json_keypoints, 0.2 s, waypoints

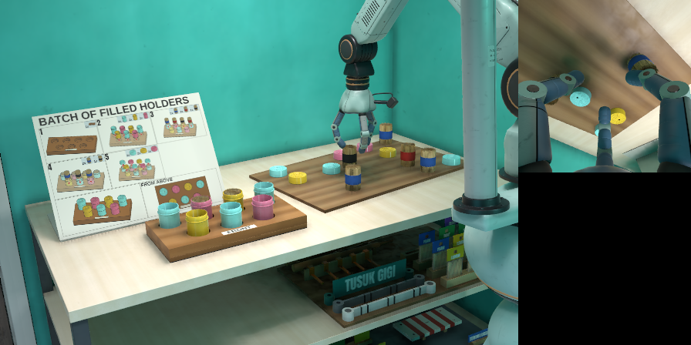R 526 41 114, 1 0 -100, -24 97 0, 59, tips 0 -37 147, 33 19 147, -33 19 147. Base. Camera -816 958 602, 86 -40 -33, -44 -90 -5
{"arm": {"points": [524.5, 40.6, 234.0, 535.7, 2.4, 114.0, 516.6, 79.4, 113.9], "thumb": [0.0, -37.4, 146.7], "index": [32.8, 19.0, 146.8], "middle": [-32.5, 18.9, 146.5]}, "base": [0.0, 0.0, 0.000]}

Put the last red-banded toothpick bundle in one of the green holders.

{"arm": {"points": [531.9, -12.3, 233.8, 541.4, -51.8, 114.1, 524.6, 25.8, 113.5], "thumb": [0.0, -37.3, 146.7], "index": [32.8, 18.6, 146.6], "middle": [-32.5, 18.9, 146.4]}, "base": [-0.2, 0.0, 0.000]}
